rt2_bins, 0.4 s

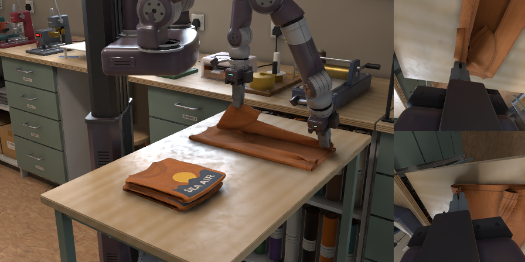R 546 -160 40, 23 36 -90, -47 -77 -43, 3. L 284 17 103, 0 0 -100, -54 -84 0, 4. Base. Camera 271 -1527 578, -8 93 -35, 100 8 -1

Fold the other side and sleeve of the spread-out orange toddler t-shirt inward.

0 128 127 129 128 128 128 255 130 132 125 128 128 128 255 128 128 128
